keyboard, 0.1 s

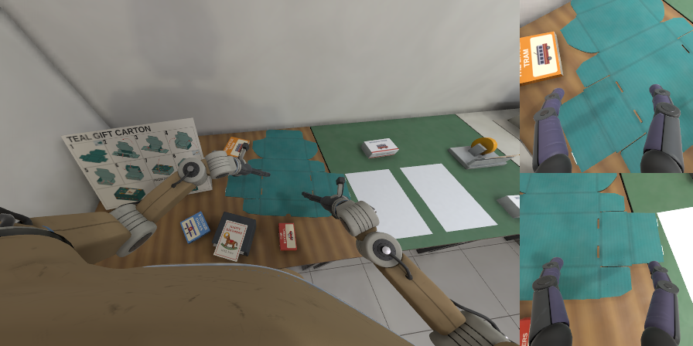R 243 583 300, 4 76 65, 100 3 -9, 126, tips 0 -75 146, 0 74 147. L -33 579 431, 37 76 53, 86 -6 -51, 126, tips 0 75 146, 0 -74 147. Base. Head 14 55. Camera 657, 0 82 57, 100 0 0

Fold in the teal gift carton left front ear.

R> a2 f14 w3 k1 e1 L> d7 f15 w6 k2 q1 j1
